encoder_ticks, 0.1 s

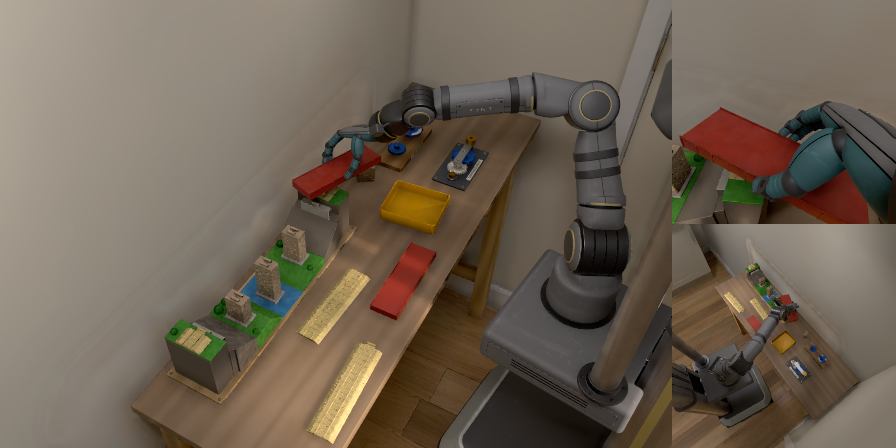R joints 56 36 86 98 131 -35 -115, 564 148 167, 9 54 -84, 98 -19 -1, 53, tips 14 7 105, 18 72 105, 3 72 105. Torso joints 409. Base. Camera -119 992 1095, 45 -54 -71, -78 -62 -2
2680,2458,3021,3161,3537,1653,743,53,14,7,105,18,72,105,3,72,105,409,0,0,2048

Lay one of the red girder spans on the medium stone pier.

2504,2524,2982,3071,3522,1618,683,38,15,20,103,17,65,105,3,67,105,408,0,0,2048
